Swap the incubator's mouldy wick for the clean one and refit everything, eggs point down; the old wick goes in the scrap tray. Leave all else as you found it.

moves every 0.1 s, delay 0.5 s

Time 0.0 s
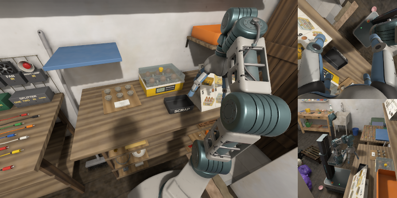C541 R569577358500600500406500467160t500407658i593500658m500593658r407500658e561550297 E482541

hold
R500498500
R500493500e500493500
R500487500e500486499
R500481500e500480500
R500475500e500479502
R500473500e500478503
R500475500e500478502
R500478500e500478500
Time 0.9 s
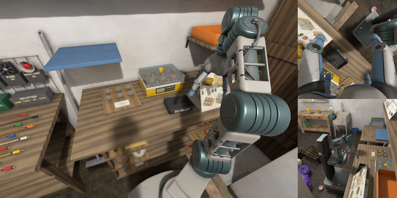C541 R569577358500600500406500467160t500407658i593500658m500593658r407500658e561551297 E482541

R500479500e500478499
R500479500e500478499
R500478500e500478500
R500479500e500478500
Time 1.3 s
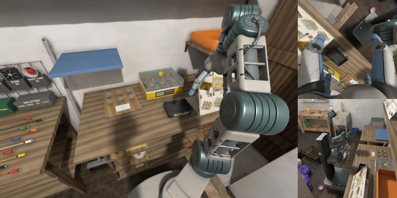C541 R569575358500600500406500467160t500407658i593500658m500593658r407500658e561551298 E482541

R500479500e500479500
R500479500e500479500
R500479500e500479500
R499480500e500479499
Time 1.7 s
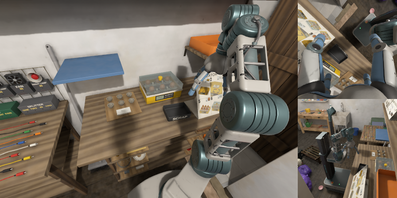C541 R569575358500600500406500467160t500407658i593500658m500593658r407500658e561551298 E482541

R499483500e500479497
R500489500e500483496
hold
hold
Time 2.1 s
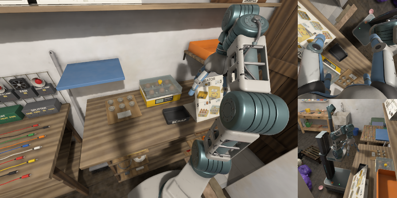C541 R569575358500600500406500467160t500407658i593500658m500593658r407500658e561551298 E482541

hold
hold
hold
E504501
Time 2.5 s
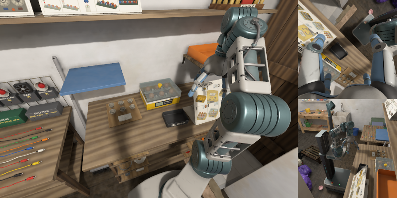C541 R569577358500600500406500467160t500407658i593500658m500593658r407500658e561550297 E482541

E524504
E555510
E587516
E607521
E608521
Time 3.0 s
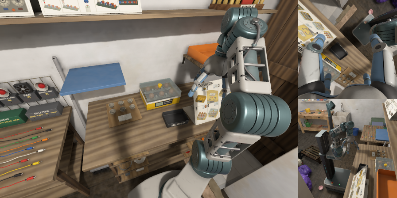C541 R569577358500600500406500467160t500407658i593500658m500593658r407500658e561550297 E482541

E590517
E557511
hold
hold
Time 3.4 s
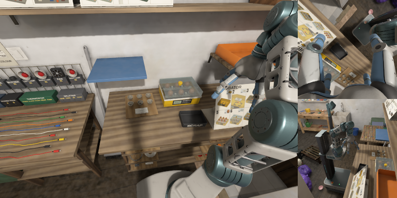C543 R598576339500600500400500491160t500407658i593500658m500593658r407500658e576549281 E496544

hold
hold
hold
hold
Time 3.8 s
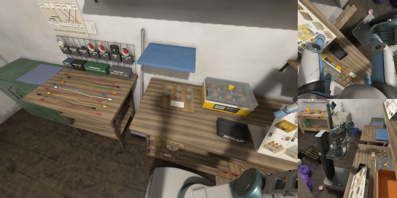C547 R631575299500600500404500527160t500407658i593500658m500593658r407500658e589547253 E517548

R500500500500522500500t500506500i494500500m500494500r506500500
R500500500500543500500t500512500i488500500m500488500r512500500
R500500501500552500500t500511500
R500499500500549500500t500511499i489500499m500489499r511500499
R500500500500531500500t500511500i489500500m500489500r511500500
R500500500500512500500t500511500i489500500m500489500r511500500
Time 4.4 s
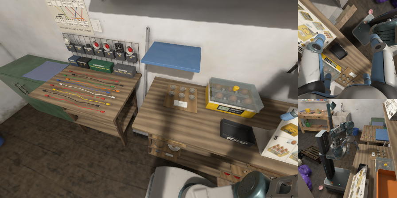C548 R632575296500600500404500529160t500407658i593500658m500593658r407500658e590547251 E518548

Rt500512500i488500500m500488500r512500500
Rt500511500i489500500m500489500r511500500
Rt500511500i489500500m500489500r511500500
Rt500512500i489500500m500489500r511500500 B500500498
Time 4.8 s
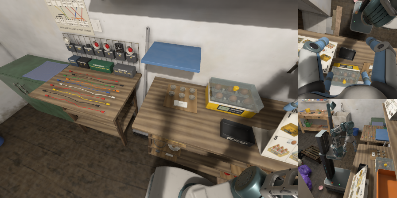C548 R632575296500600500444500583142t500420658i581500658m500581658r419500658e587547254 E518548

Rt500512500i489500500m500489500r511500500 B500500493
Rt500512500i488500500m500489500r511500500 B500500484
Rt500512500i488500500m500488500r512500500 B500500475
Rt500512500i488500500m500488500r512500500 B500500466
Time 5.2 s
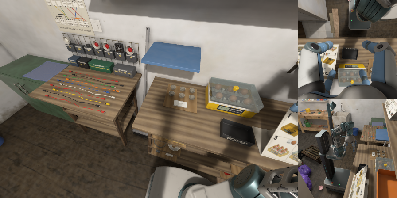C548 R632575296500600500453500588114t500435658i567500658m500567658r433500658e587547255 E518548

R500500499t500512500i488500500m500488500r512500500 B500500459
Rt500511500i487500500m500487500r513500500 B500500452
Rt500506500i488500500m500488500r512500500 B500500446
Rt500504500i494500500m500494500r506500500 B500500440
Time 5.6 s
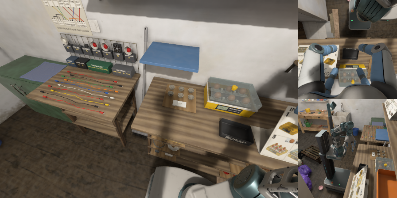C548 R632575296500600500453500588087t500449658i555500658m500555658r445500658e587547255 E518548

Ri498500499m500498499r502500499 B500500435
Rt500501500i498500500m500498500r502500500 B500500430
B500500426
Rm500498500r502500500 B500500422
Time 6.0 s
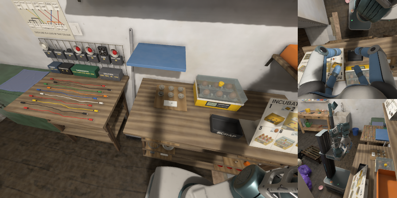C548 R632575296500600500453500588058t500464658i540500658m500541658r459500658e587547255 E518548

R501500499i499500500 B500500420
B500500418
B500500417
B500500417
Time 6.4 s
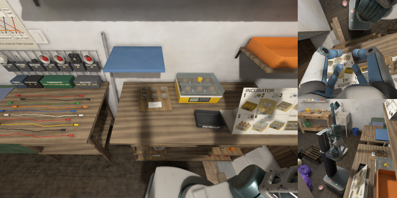C548 R632575296500600500453500588048t500468658i534500657m500534657r466500657e587547254 E518548

B500500418
B500500420
B500500422
B500500426
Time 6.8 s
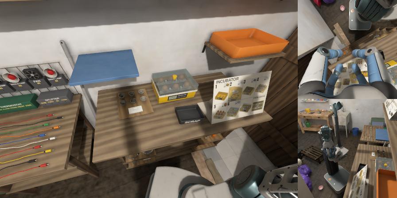C548 R633575296500600500453500588046t500468658i533500658m500533658r467500658e587547254 E518548

B500500430
B500500436
R499500501 B500500441
B500500448
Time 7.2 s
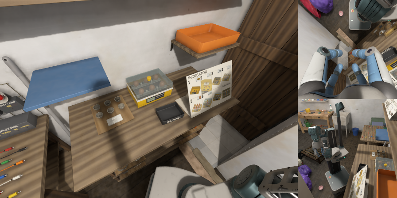C548 R633575296500600500453500588046t500468658i533500658m500533658r467500658e587547254 E518548

B500500454
B500500462
B500500470
B500500478
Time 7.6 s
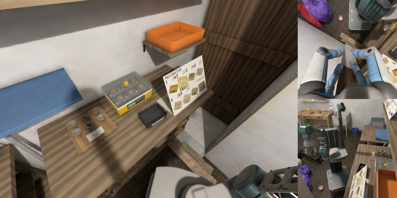C548 R633575296500600500453500588046t500468658i533500658m500533658r467500658e587547254 E518548

B500500486
R499500501 B501500494
B508500499
B523500501
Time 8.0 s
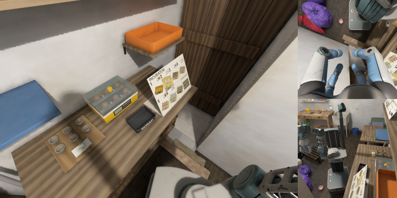C548 R632575296500600500453500588046t500468658i533500658m500533658r467500658e587547255 E518548

B538500501
R502501504 B547500501
B548500500
B541500500
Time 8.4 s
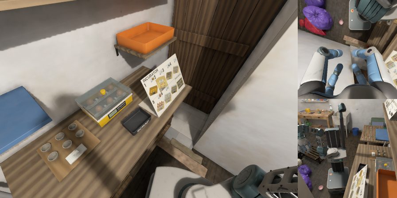C548 R632575296500600500453500588046t500468658i533500658m500533658r467500658e586547255 E518548

B528500500
hold
R499499497500500500500 B503500505
B501500512
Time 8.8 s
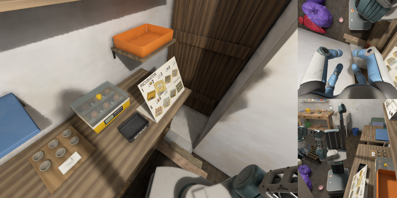C548 R632575296500600500453500588046t500468658i533500658m500533658r467500658e586547254 E518548

B502500522
R499500502 B503500530
B505500538
B506500545
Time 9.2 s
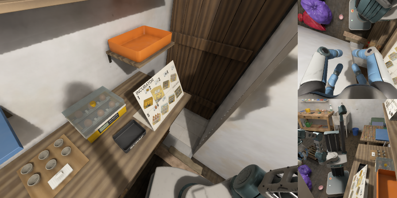C548 R632575296500600500453500588046t500468658i533500658m500533658r467500658e586547254 E518548

B506500552
R500500501 B507500558
B508501564
B509501569
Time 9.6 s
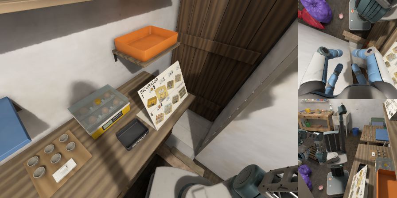C548 R632575296500600500453500588046t500468658i533500658m500533658r467500658e587547255 E518548

B509501573
R499500500 B509501576
B510501579
B511501581
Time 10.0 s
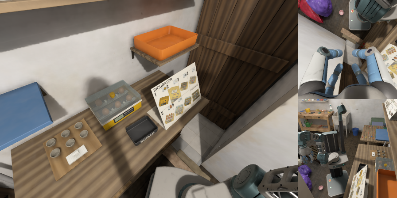C548 R632575296500600500453500588046t500468658i533500658m500533658r467500658e587547255 E518548

B511501582
B510501583
B510501582
B510501580
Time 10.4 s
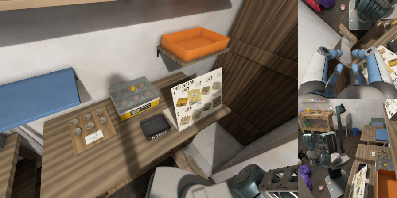C548 R632575296500600500453500588046t500468658i533500658m500533658r467500658e587547255 E518548

B510501577
B509501574
B509501571
B508501566
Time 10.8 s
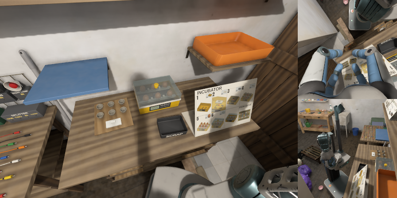C548 R632575296500600500453500588046t500468658i533500658m500533658r467500658e587547255 E518548

B508501560
R500500499 B507501554
B506501547
B505501540
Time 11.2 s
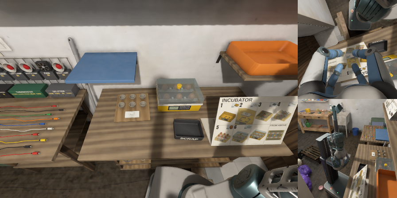C548 R632575296500600500453500588046t500468658i533500658m500533658r467500658e587547255 E518548

B504501533
B503501525
B502500516
R501500499 B501500508
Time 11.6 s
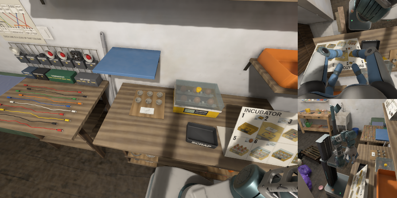C548 R632575296500600500453500588046t500468658i533500658m500533658r467500658e587547255 E518548

hold
hold
hold
R497505510
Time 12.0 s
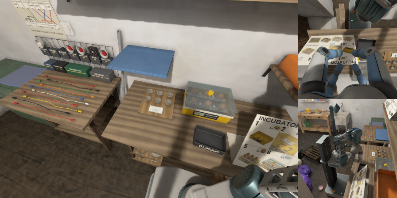C548 R632575296500600500453500588046t500468658i533500658m500533658r467500658e587547255 E518548

R494511522
R491517536501500500500
R489521544
R488523548501500499500
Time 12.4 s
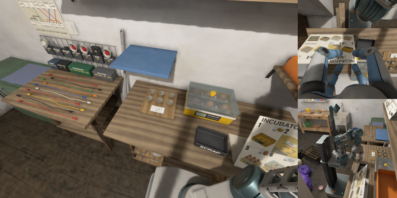C548 R632575296500600500453500588046t500468658i533500658m500533658r467500658e587547255 E518548

R488524550
R487524550502500499500
R487525550
R487525550502499500500
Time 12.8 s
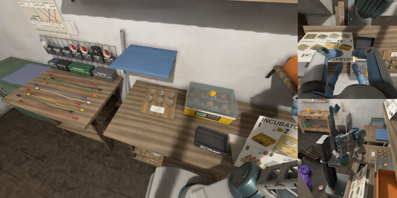C548 R630579304500600500453500588046t500468658i533500658m500533658r467500658e586547258 E518548

R487524551502499500500
R488524551502500499500
R488524550
R487524550502500499500e497504537
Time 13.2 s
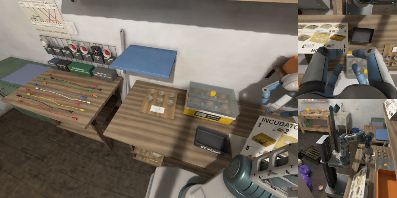C548 R625589325501600501453499588046t500468658i533500658m500533658r467500658e587547267 E518548

R488524551e496506538
R487524551502500499500
R488524550502500499500
R489524549
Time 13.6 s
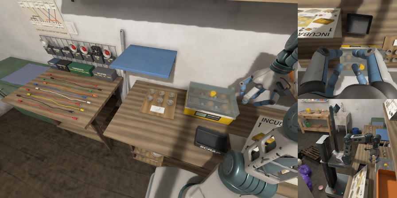C548 R619599346501600503452498588046t500468658i533500658m500533658r467500658e588548280 E518548

R489523547502500499500
R491519539
R494513527
R498506514502500500500
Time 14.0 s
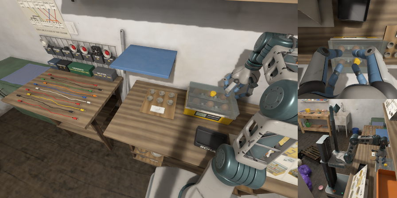C548 R613610367502600504452497588046t500468658i533500658m500533658r467500658e587550297 E518548

hold
hold
hold
hold
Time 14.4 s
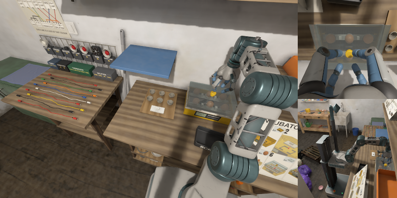C548 R608619386503600505452497588046t500468658i533500658m500533658r467500658e585557313 E518548

hold
hold
R500514496496500501500
R500527493493500502500t500504500i496500500m500496500r504500500
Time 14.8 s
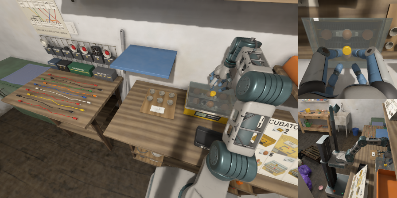C548 R607621390502600507453495588046t500468658i533500658m500533658r467500658e585558316 E518548

R500533495494500502500t500507498i490500497m500490497r510500497
R501530497t500503500i497500500m500496500r504500500
R500518498t500507497i489500496m500490496r510500496
R500506500t500499501i502500501m500502501r498500501
hold
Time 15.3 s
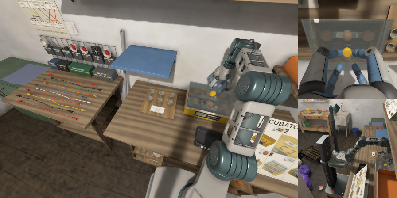C548 R607625389502600503453498588046t500468658i532500658m500533658r467500658e586558317 E518548

Ri502500501r497500501
Rt500508496i486500494m500487495r513500495
Rt500518491i472500486m500473486r527500486
Rt500523488i465500479m500466480r534500480
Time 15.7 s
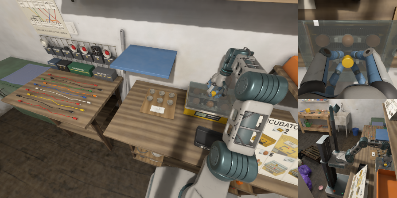C548 R607635387500600499452501588032t500475656i525500656m500526656r475500656e587560319 E518548

R500497499501500500500t500515493i474500486m500475487r525500487
R500484499505500499500t500512495i477500488m500479489r521500489
R498468498508500497500t500513494i476500487m500477488r523500488
R491455494508500497500t500516492i472500484m500473485r526500485
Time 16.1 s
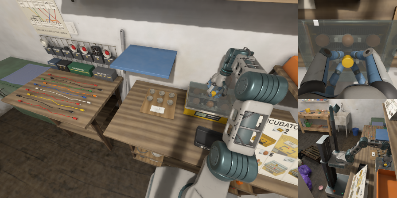C548 R607635388500600499452501588030t500476656i524500656m500524656r476500656e587560319 E518548

R482452490505500498500t500518490i469500481m500470482r530500482
R470463485t500519490i468500480m500469481r531500481
R461477480498500501500
R455491477494500502500
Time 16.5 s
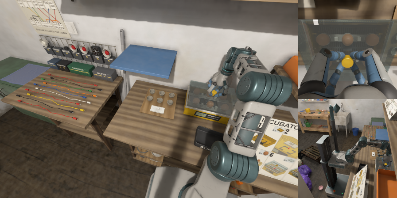C548 R607631387501600504453497588028t500477655i523500656m500524656r477500656e587559317 E518548

R453499476493500503500
R450503476494500503500
R451503475495500502500
R450503476e490496483
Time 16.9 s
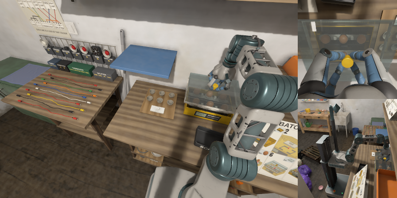C548 R598615382504599510453493588027t500477655i523500656m500523656r477500655e581552306 E518548

R450503477
R450502477
R449502478
R448503479
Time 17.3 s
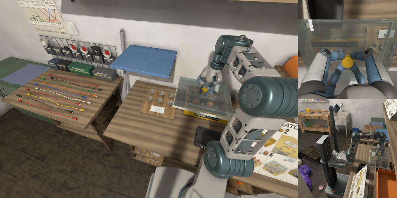C548 R578614372501600502453498588027t500477655i523500656m500523656r477500655e575549299 E518548

R448504480
R449508482
R450513484
R451517485
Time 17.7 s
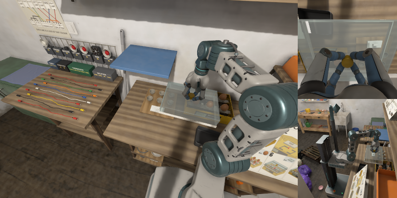C548 R557616362501600501453499588027t500477655i523500656m500523656r477500655e570547291 E518548

R451519486499499501500
R451520488
R451521489
R450520491
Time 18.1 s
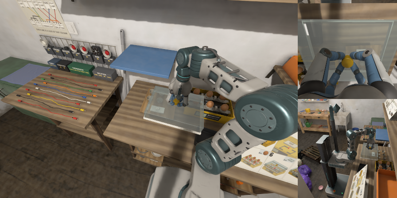C548 R536619354501600501453500588027t500477655i523500656m500523656r477500655e566547287 E518548

R450520493
R450520495
R451520497
R453520498
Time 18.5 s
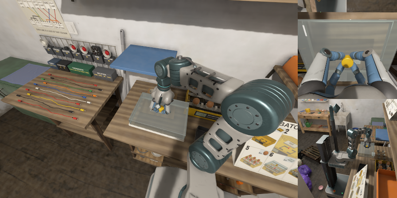C548 R515628348500600500452500588027t500477655i523500656m500523656r477500655e558547290 E518548

R457521499t500518491r531500480
R466521500
R477520500
R488520500
